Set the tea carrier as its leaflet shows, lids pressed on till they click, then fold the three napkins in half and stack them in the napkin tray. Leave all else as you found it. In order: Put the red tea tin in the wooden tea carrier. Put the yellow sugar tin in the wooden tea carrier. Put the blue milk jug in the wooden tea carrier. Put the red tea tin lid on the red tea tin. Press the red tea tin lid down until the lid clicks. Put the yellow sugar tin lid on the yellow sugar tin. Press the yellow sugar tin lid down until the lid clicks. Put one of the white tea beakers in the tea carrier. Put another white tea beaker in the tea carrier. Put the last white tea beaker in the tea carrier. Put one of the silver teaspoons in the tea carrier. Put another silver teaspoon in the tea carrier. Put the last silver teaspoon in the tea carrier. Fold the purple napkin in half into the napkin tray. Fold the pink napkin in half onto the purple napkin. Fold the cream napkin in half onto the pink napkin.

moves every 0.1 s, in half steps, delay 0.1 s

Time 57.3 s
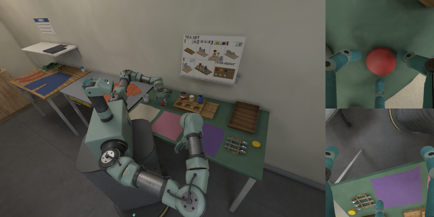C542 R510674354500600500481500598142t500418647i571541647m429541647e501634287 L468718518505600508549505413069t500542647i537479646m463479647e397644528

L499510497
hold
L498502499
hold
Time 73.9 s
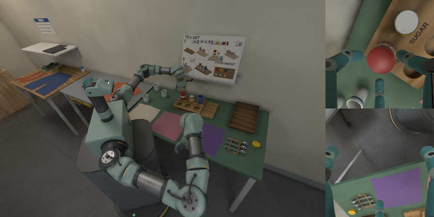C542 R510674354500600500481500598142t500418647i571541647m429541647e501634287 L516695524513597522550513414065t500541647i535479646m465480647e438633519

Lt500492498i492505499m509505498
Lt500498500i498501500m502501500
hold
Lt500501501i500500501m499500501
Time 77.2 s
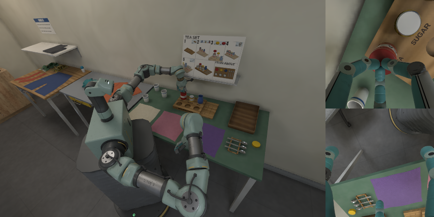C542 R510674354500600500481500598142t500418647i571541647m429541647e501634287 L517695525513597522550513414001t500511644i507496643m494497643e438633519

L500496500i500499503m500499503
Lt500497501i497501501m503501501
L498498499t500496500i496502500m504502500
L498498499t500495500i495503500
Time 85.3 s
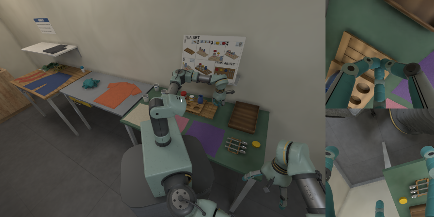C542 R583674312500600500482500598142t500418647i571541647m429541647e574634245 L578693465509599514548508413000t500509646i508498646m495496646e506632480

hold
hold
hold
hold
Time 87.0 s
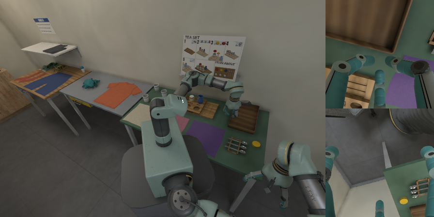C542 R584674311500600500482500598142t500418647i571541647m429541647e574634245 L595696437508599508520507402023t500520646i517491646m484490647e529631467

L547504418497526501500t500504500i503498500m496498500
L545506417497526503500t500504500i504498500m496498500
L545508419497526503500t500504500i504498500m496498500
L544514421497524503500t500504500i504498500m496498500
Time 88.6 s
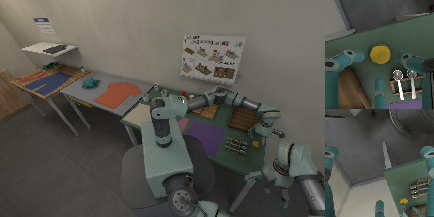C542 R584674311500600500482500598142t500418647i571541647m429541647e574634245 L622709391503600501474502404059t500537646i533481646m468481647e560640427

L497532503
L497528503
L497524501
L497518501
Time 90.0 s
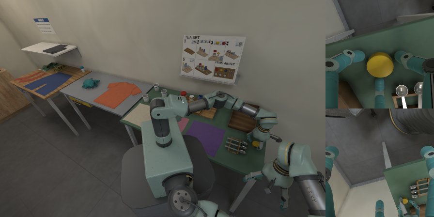C542 R584674311500600500482500598142t500418647i571541647m429541647e574634245 L622720391503600501474502404059t500537646i533481646m468481646e560646426

Lt500493499i491505498m509506498
Lt500494499i492505498m510506498
Lt500494499i494504498m507504498
Lt500494499i494503499m506503499
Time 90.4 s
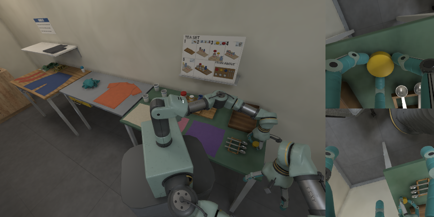C542 R584674311500600500482500598142t500418647i571541647m429541647e574634245 L622720391503600501473502404044t500532646i526486645m475486645e560646426

hold
hold
Li494503498
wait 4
L496498505
hold
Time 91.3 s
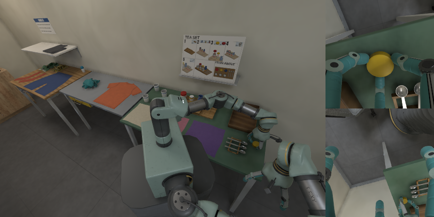C542 R584674311500600500482500598142t500418647i571541647m429541647e574634245 L622720391503600501474502404043t500530646i525485646m475486646e560646426

hold
hold
hold
L497492501
L497484501
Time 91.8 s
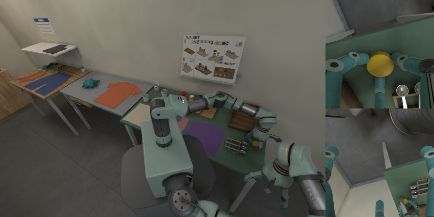C542 R584674311500600500482500598142t500418647i571541647m429541647e574634245 L622720391503600501474502404043t500530646i525485646m475486646e560646426

L496476500
L496472500
L496472500500502500500
L497472501
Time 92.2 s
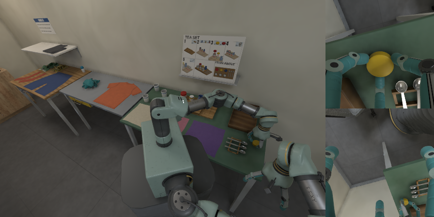C542 R584674311500600500482500598142t500418647i571541647m429541647e574634245 L622717391503600501474502404043t500530646i525485646m475486646e560644427

L497480501
L497488501
hold
hold
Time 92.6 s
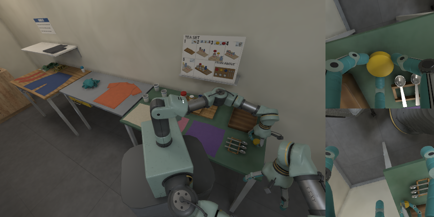C542 R584674311500600500482500598142t500418647i571541647m429541647e574634245 L622714391503600501473502404043t500530646i525485646m475486646e560642427

L491484507501498498500
L482468514501494498500
L474452522501492498500t500496499m507503498
L470444527499492497500
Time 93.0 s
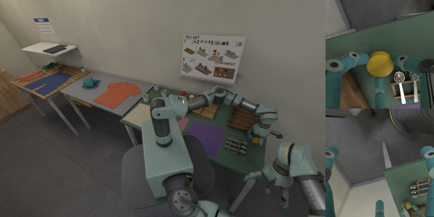C542 R584674311500600500482500598142t500418647i571541647m429541647e574634245 L620711393504600502475502403043t500530646i525485646m475486646e559641428

L467442530499492497500
L466442532501490498500
L460452536501488498500
L454464542501488498500
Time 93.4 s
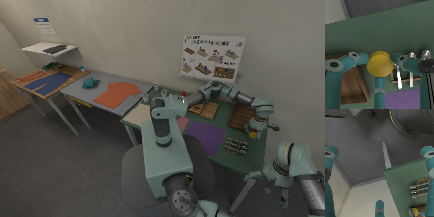C542 R584674311500600500482500598142t500418647i571541647m429541647e574634245 L615701398505600502480503402043t500530646i525485646m475486646e555634436

L441480552503486499500e460496564
L431488561503484499500e453500570
L425494565503482499500
L424496567503482497500
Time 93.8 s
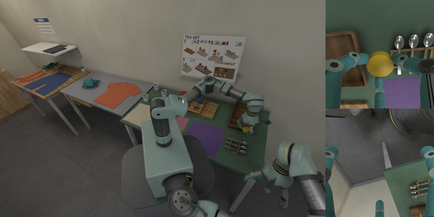C542 R584674311500600500482500598142t500418647i571541647m429541647e574634245 L605698407506600503488504401043t500530646i525485646m475486646e548632447

L424496567503482497500
L424496567503484497500
L424494567503484497500
L424496567503482497500
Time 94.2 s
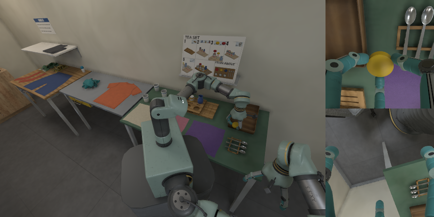C542 R584674311500600500482500598142t500418647i571541647m429541647e574634245 L593698418508599506499506400043t500530646i525485646m475486646e537631460

L424496567503482497500
L424496567503482497500
L425494565503482497500
L425494565503482499500
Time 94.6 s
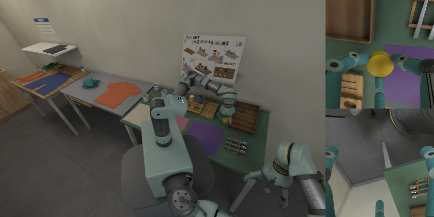C542 R584674311500600500482500598142t500418647i571541647m429541647e574634245 L580697430510599509510508401043t500530646i525485646m475486646e524631471

L425496565503482499500
L425496565503482497500
L424496567503484497500
L424494567503484497500
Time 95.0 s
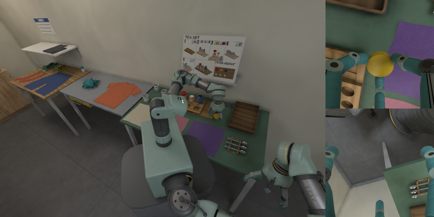C542 R584674311500600500482500598142t500418647i571541647m429541647e574634245 L567697441510599511520509403043t500530646i525485646m475486646e509632479

L425494565503482497500
L425496565503482497500
L425496565503482497500
L425496565503482497500
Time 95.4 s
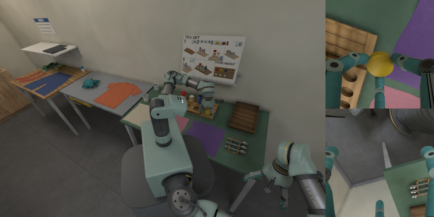C542 R584674311500600500482500598142t500418647i571541647m429541647e574634245 L555697453511598514530510405043t500530646i525485646m475486646e492635484

L425496565503482497500
L425494565503482497500
L425494565503482497500
L426494563503484497500
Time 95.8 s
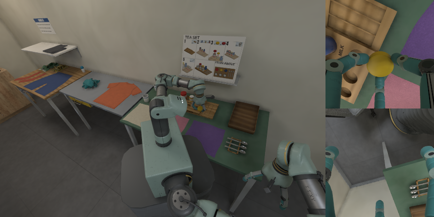C542 R584674312500600500482500598142t500418647i571541647m429541647e574634245 L542696465511598516541510409043t500530646i525485646m475486646e474640486

L430496565503484497500
L435498567503486497500
L447500569
L456502573503496499500
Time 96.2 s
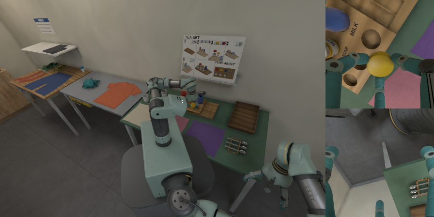C542 R584674312500600500482500598142t500418647i571541647m429541647e574634245 L530696477512597519549511413043t500530646i525485646m475486646e458646485

L465504574
L469504574504500500500e466518489
L476506568
L486504559
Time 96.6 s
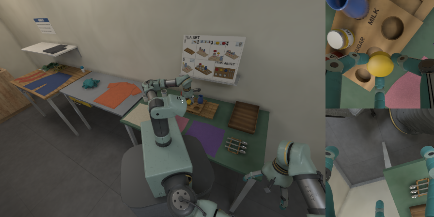C542 R584674312500600500482500598142t500418647i571541647m429541647e574634245 L524697490512597520550512414043t500530646i525485646m475486646e448649482

L499504551
L512502546
L520502542500500500500
L523502541
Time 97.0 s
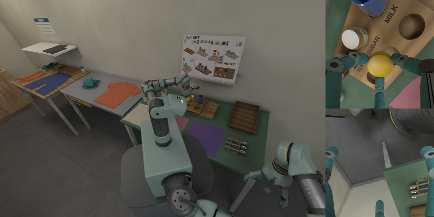C542 R584674312500600500482500598142t500418647i571541647m429541647e574634245 L525699499512597521549512414043t500530646i525485646m475486646e447650482

L523500541
L523500539
L520500536
L518500531
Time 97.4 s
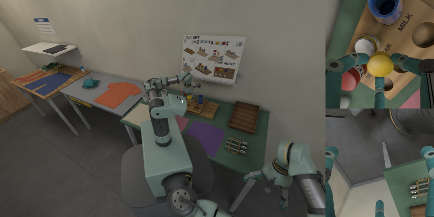C542 R584674312500600500482500598142t500418647i571541647m429541647e574634245 L529699506512597520549512414043t500530646i525485646m475486646e452648483

L514498525
L512498520500500500500
L511496517
L511498517
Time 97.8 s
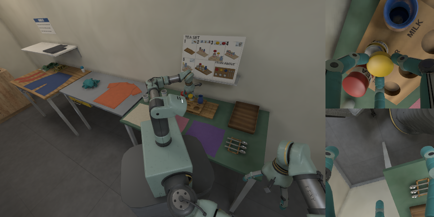C542 R584674312500600500482500598142t500418647i571541647m429541647e574634245 L531700511512597520549512414043t500530646i525485646m475486646e455647484

L511498517
L509498514500500500500
L505496510
hold
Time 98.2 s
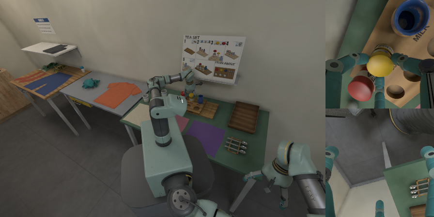C542 R584674312500600500482500598142t500418647i571541647m429541647e574634245 L533700514512597520549512414043t500530646i525485646m475486646e458646485

hold
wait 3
L500496496
L500496494
hold
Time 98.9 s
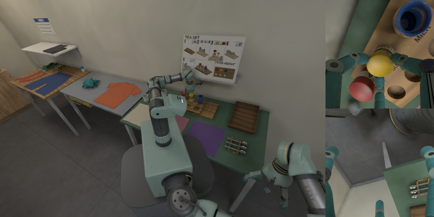C542 R584674312500600500482500598142t500418647i571541647m429541647e574634245 L534700514512597520550512414043t500530646i525485646m475486646e458646485

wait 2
L499498497
L499500497497500501500
L497502497
L497504497
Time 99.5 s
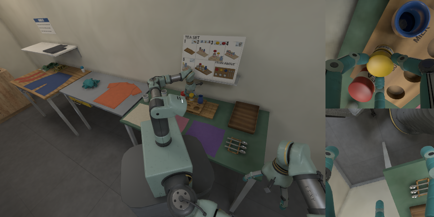C542 R584674312500600500482500598142t500418647i571541647m429541647e574634245 L534700514511597520550511414043t500530646i525485646m475486646e459646485

L497504497
L499504497
L498502499500500500500
L498502499i494502498m507504497
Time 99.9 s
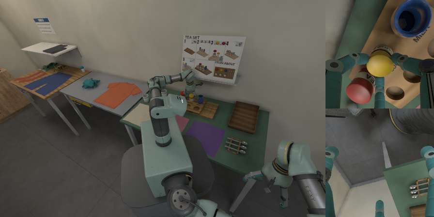C542 R584674312500600500482500598142t500418647i571541647m429541647e574634245 L534702514511598519550511414043t500530646i525485646m475486646e459646485

L498502499
L499502497
L499502497
L499502497
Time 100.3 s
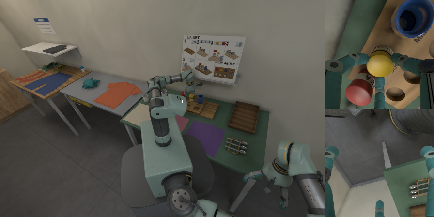C542 R584674312500600500482500598142t500418647i571541647m429541647e574634245 L534703514511598518550511414043t500530646i525485646m476486645e459646485

L499502497
L499502497
L499502497
L499502497
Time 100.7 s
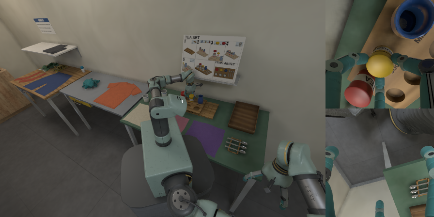C542 R584674312500600500482500598142t500418647i571541647m429541647e574634245 L534703514511598519550511414042t500530646i526485646m476486645e459646485

L498502499i493503498m505503499
hold
hold
L497498497t500498500i495503499m504502499
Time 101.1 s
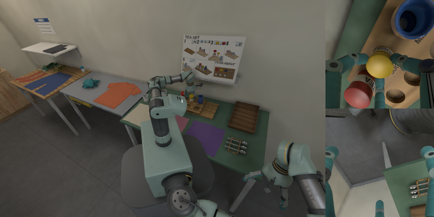C542 R584674311500600500482500598142t500418647i571541647m429541647e574634245 L534704514511598518549511414042t500530646i526485646m476486645e459646485

L497496497t500499500i498501500m502501500
Lt500501500i501500500m499500500
L498494499t500502500i501499500m498499500
L498492499t500503500i502498500m497498500
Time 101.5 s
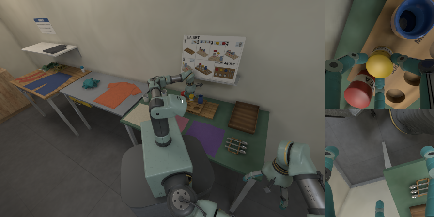C542 R584674312500600500482500598142t500418647i571541647m429541647e574634245 L534704514511598518549511414044t500530646i527484646m476486645e459646485

L499488497500500500500t500503500i502498500m497498500
L499484497t500503500i502499500m497498500
L499480497503500499500i503499500m496498501
L498478499503500497500t500502500
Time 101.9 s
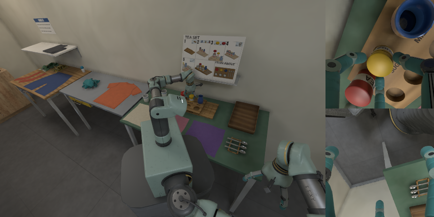C542 R584674312500600500482500598142t500418647i571541647m429541647e574634245 L534703514511598518550511414051t500534646i529482646m472484645e459646485

L498478499505500498500
L500478500505500498500m498499500
L501478498m500500501
L501482498503500499500t500494499i492505498m508504498
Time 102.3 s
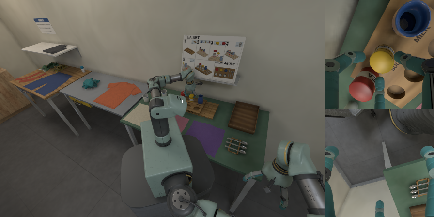C542 R584674312500600500482500598142t500418647i571541647m429541647e574634245 L534699514512597521550512414055t500536646i531482646m469483646e458646485

Lt500498500i499501500m501501500
Lt500492498i490506497m510506497
Lt500502501i502499501m497498501
Lt500500501i499501500m501501500
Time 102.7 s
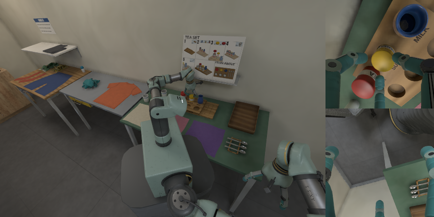C542 R584674312500600500482500598142t500418647i571541647m429541647e574634245 L534698514512597522550513414046t500532645i527484645m474485645e458645485

Lt500494499i493504498m508504498
Lt500499500i500500501m500500501
Lt500490497i488507496m512507496
L498498499t500501501i503498502m497498502
